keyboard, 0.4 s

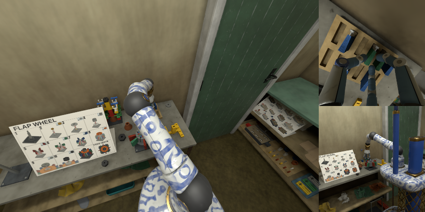R -89 683 671, -7 97 22, 93 -1 36, 26, tips 0 -21 147, 18 10 147, -18 10 147. Base. Camera 747, 0 72 70, 100 0 0

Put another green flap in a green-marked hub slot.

> f9 x10 thumb 0 5 0 index -6 -2 0 middle 5 -2 0
